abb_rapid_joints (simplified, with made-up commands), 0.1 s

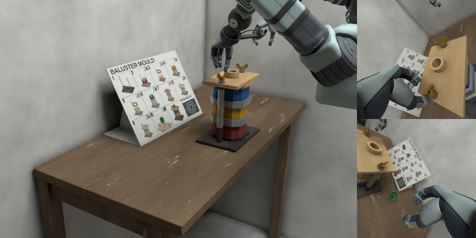R joints 156 71 54 122 70 -12 -56, 433 -293 322, 0 1 -100, 94 34 0, 38, tips 12 14 105, 20 64 105, 5 64 106, -8 34 55. L joints 140 31 61 125 45 2 -28, 451 48 290, 6 -3 -100, -83 55 -6, 35, tips 12 -15 105, 20 -63 105, 5 -63 105, -8 -34 55. Torso joints 751. Base. Camera -103 1221 598, 49 -79 -36, -85 -53 0
T_ROB_R: MoveAbsJ [155.8,71.2,54.0,122.3,69.7,-12.1,-56.2], v10, fine, tool0;
T_ROB_R: g_MoveTo 38.0;
T_ROB_R: Set_thumb [12.5,13.6,105.0];
T_ROB_R: Set_index [19.6,64.3,105.0];
T_ROB_R: Set_middle [4.8,64.1,105.8];
T_ROB_R: Set_ring [-8.3,34.0,55.1];
T_ROB_L: MoveAbsJ [139.6,31.3,60.8,124.6,44.6,2.1,-27.6], v10, fine, tool0;
T_ROB_L: g_MoveTo 34.7;
T_ROB_L: Set_thumb [12.2,-15.3,104.6];
T_ROB_L: Set_index [20.1,-62.6,105.0];
T_ROB_L: Set_middle [5.3,-62.6,105.2];
T_ROB_L: Set_ring [-8.3,-34.0,55.1];
Set_torso [750.8];
Set_base [0.0,0.0,0.0];

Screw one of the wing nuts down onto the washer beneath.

T_ROB_R: MoveAbsJ [155.7,71.0,53.9,122.0,69.6,-12.1,-56.2], v20, fine, tool0;
T_ROB_R: g_MoveTo 38.1;
T_ROB_R: Set_thumb [12.6,13.5,105.0];
T_ROB_R: Set_index [19.6,64.2,105.0];
T_ROB_R: Set_ring [-8.3,34.0,55.2];
T_ROB_L: MoveAbsJ [137.8,35.1,62.9,123.4,41.1,1.2,-36.7], v200, fine, tool0;
T_ROB_L: Set_thumb [12.2,-15.9,104.6];
T_ROB_L: Set_index [20.1,-63.2,104.9];
T_ROB_L: Set_ring [-8.3,-33.9,54.5];
Set_base [0.0,-0.1,0.0];
